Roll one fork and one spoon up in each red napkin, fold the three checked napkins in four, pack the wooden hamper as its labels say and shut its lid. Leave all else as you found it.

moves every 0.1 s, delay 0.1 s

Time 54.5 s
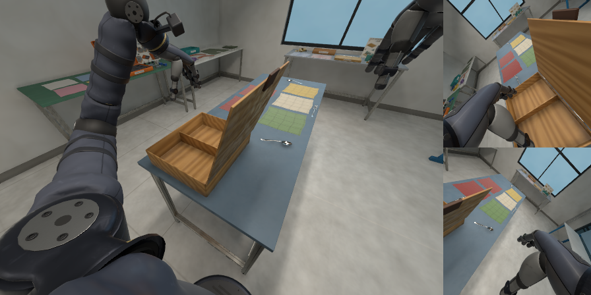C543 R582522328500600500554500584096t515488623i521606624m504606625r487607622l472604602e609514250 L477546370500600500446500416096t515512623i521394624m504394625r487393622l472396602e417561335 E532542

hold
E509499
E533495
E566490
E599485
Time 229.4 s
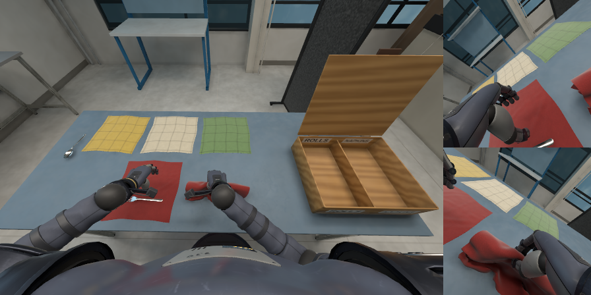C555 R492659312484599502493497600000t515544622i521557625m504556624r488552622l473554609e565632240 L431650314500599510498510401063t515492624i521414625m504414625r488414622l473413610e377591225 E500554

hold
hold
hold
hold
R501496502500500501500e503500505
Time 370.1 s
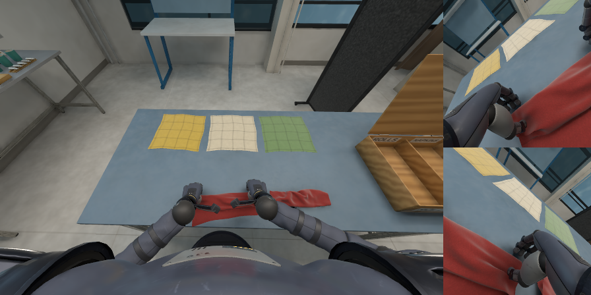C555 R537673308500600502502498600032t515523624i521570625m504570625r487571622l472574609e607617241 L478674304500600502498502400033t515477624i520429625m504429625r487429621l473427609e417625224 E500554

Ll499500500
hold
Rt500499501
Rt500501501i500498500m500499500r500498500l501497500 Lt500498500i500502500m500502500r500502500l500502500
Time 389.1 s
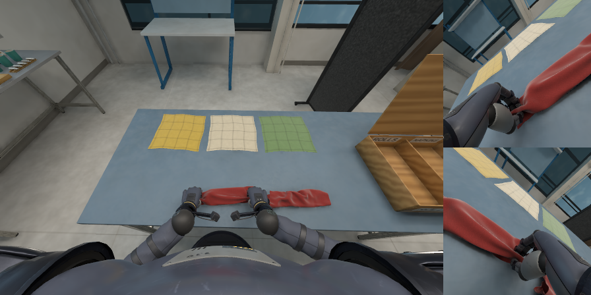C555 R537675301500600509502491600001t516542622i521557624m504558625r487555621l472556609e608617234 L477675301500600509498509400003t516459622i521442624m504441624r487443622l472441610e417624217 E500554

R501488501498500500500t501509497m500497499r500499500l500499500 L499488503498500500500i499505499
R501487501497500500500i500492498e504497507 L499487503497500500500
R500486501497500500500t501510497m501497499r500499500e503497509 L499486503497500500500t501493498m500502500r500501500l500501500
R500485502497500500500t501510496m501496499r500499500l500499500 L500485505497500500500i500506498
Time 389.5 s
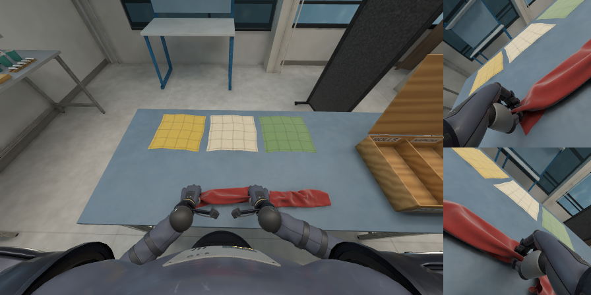C555 R538670301500600506502494600000t516542622i521557625m504557624r487554621l472556609e609616236 L477670302500600506498506400000t516458621i521442624m504442624r487444622l472442610e416624220 E500554

R501484504496500500500t501511496i499491497r500498500 L500484506496500500500t501492498m500503500r500501500l501501500
R501484506495500500500l500498500 L500484507495500500500i500507498m500503499r500501500l501502500
R501484509495500500500 L500484508495500500500t501491497m500503499r500502500
R500485510495500500500t501512496m500496499 L500484509495500500500i500508498m500503499
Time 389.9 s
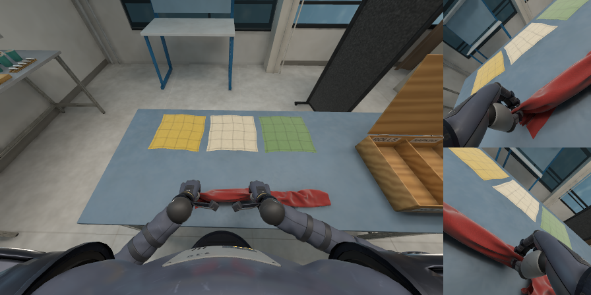C555 R538664302500600500502500600000t516542623i521557625m505556625r487552621l472554609e610615240 L477664304500600500498500400000t516457622i521442625m504443625r487445622l473443610e417626225 E500554

R500485511495500500500 L499485510495500500500m500504499l500501500
R500486510495500500500t501512495i500490496m500496498r500499500 L499486510495500500500t501490496r500501500
R500487510495500500500m500495498l501499500 L500487510495500500500i499509497r500501500l500501500
R500489509495500500500t501513495 L500488510495500500500
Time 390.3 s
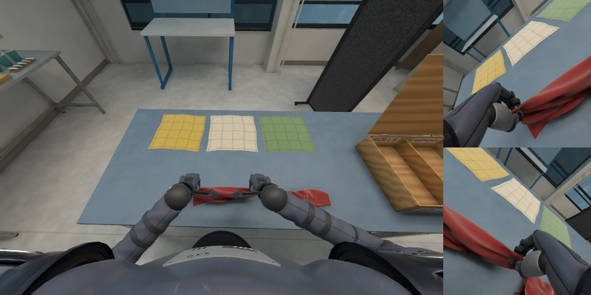C555 R538657306500600493502507600000t516542623i521557626m504556625r487551621l472553609e609616246 L477658308500600493498493400000t516458622i522443625m504444625r487447622l473445610e420628232 E500554

R500490509495500500500 L500490509495500500500r500501500
R500491508495500500500 L500491508495500500500l500501500
R500492507496500500500 L500492507496500500500m501504499
R500494506 L500494505t501489496
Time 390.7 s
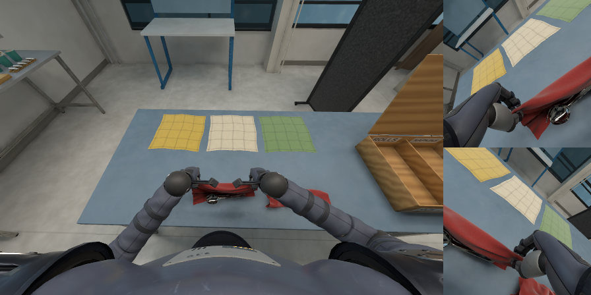C555 R538653310500599485502515599000t516542623i521557625m504556625r487551621l473552609e607616252 L477653311500599485498485401000t516458622i521443625m504444625r487448622l473446610e423629239 E500554

R500497502499500500500 L501497502499500500500
hold
L500500500t501488496i499509497r500501500
hold
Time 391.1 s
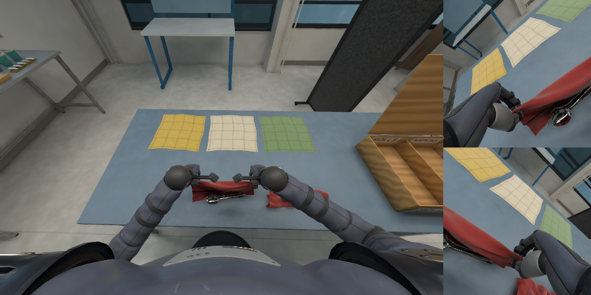C555 R538651311500599483502517599000t516542623i521557625m504556625r487551621l473552609e606616254 L477651313500599483498483401000t516458623i521443625m505445625r487448622l473446610e425629242 E500554

Li499510497l500501500
Lm500504498
R500500501 Lt501488495r500501500
R500499502501500500500 L500498502501500500500i500511496m500505498l500501500
R500497504502500500500 L500497504502500500500
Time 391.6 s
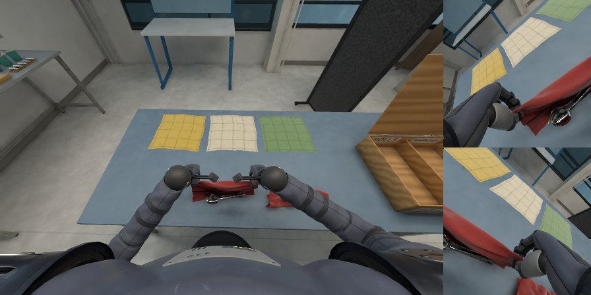C555 R538651312500599483502517599000t516542623i521557625m504556625r487551621l473552609e606616254 L477651313500599483498483401000t516458623i520443626m504445625r487449622l472447610e425629242 E500554

R500495505503500500500 L500495505503500500500
R500494506503500500500 L500495506503500500500
R500494507504500500500 L500494507504500500500
R500493508504500500500 L500493508504500500500
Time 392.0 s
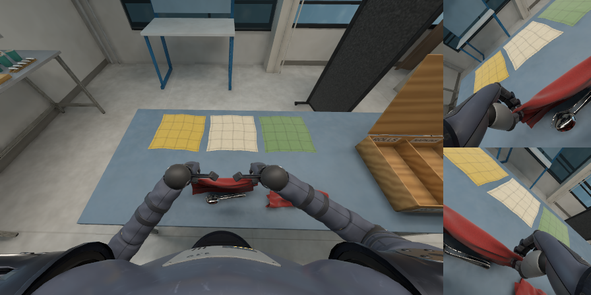C555 R538649314500599487502513599000t516542623i521557625m504556625r487551621l473552609e606616254 L477649315500599487498487401000t516458623i521443626m504445625r487450622l472448610e425629243 E500554

R500493508504500500500 L500492508504500500500
R500492508504500500500 L500492508504500500500
R500492509504500500500 L500492508505500500500
R500492509504500500500 L500492509504500500500e497499507
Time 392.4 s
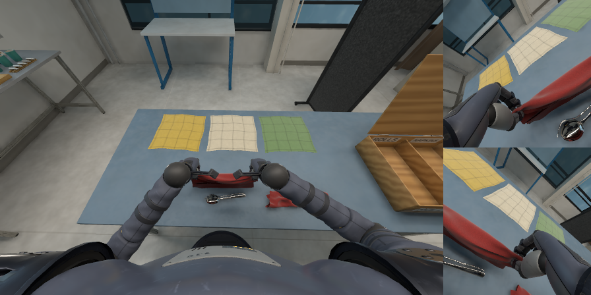C555 R539647317500600493502507600000t516542623i521557625m504556625r487551621l473552609e606616256 L477647319500600493498493400000t516458623i521443626m504445625r487450622l472448610e425629245 E500554

R500492509504500500500 L500492509504500500500
R500492508504500500500e502497506 L500492509504500500500
R500492508504500500500 L500492508504500500500
R501493508504500500500 L500493508503500500500
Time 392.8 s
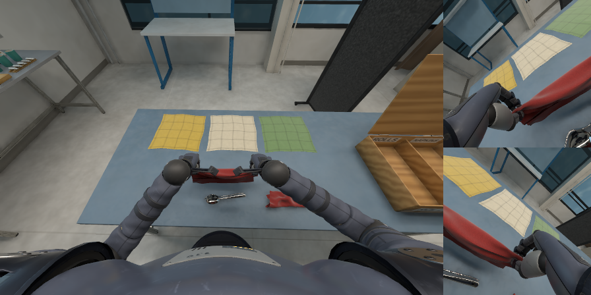C555 R539643321500600498502502600000t516542623i521557625m504556625r487551621l473552609e606615258 L477643323500600499498499400000t516458623i521443626m504445625r487450622l472448610e424629248 E500554

R500493508503500500500 L501493507503500500500
R500494507503500500500 L501494507503500500500
R500495506503500500500 L500494506503500500500
R501495504 L499496505502500500500
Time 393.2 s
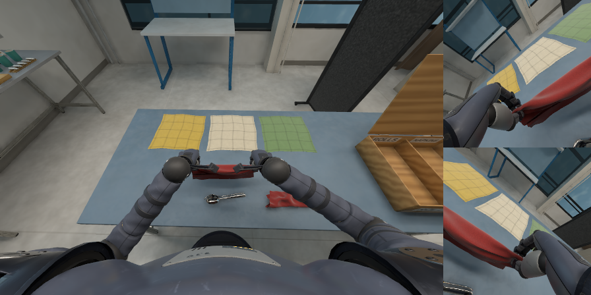C555 R539640325500600504502496600000t516542623i521557625m504556625r487551621l473552609e606614259 L477640327500600504498504400000t516458623i521443626m504445625r487450622l472448610e425628250 E500554

R500497502501500500500 L500497502
R500499501
L500500500
hold
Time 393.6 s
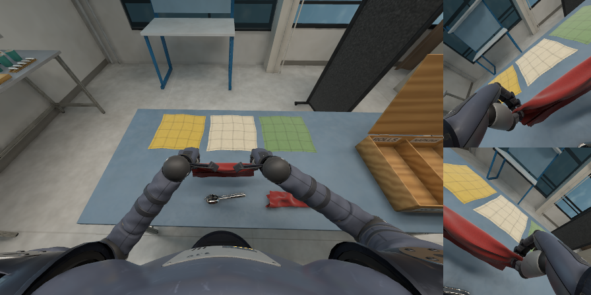C555 R539639326500600505502495600000t516542623i521557625m504556625r487551621l473552609e606614260 L477639328500600505498505400000t516458623i521443626m504445625r487450622l472448610e425628250 E500554

hold
hold
hold
B500500505
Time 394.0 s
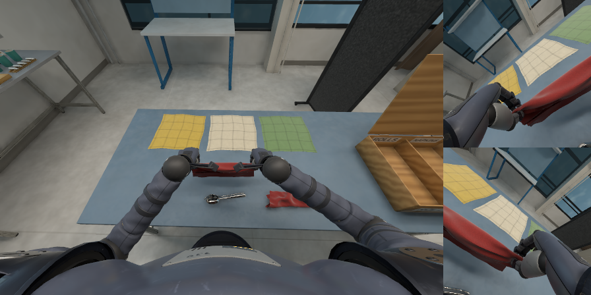C555 R539639326500600505502495600000t516542623i521557625m504556625r487551621l473552609e606614260 L477639328500600505498505400000t516458623i521443626m504445625r487450622l472448610e425628250 E500554

B499500512
R499500500 B499500520
L499500499 B498500527
B498500534
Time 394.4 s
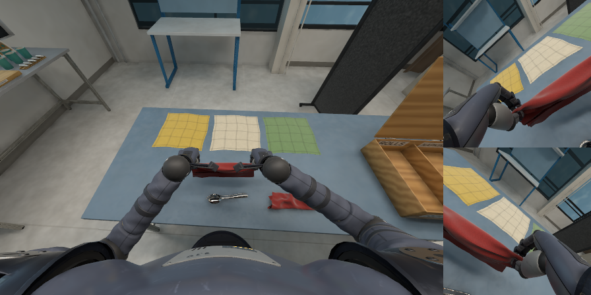C555 R539639326500600505502495600000t516542623i521557625m504556625r487551621l473552609e606614260 L477639328500600505498505400000t516458623i521443626m504445625r487450622l472448610e424628250 E500554

B498500540
R499499500 L499499500 B498500546
B497500552
R499500500 L499500500 B497500557
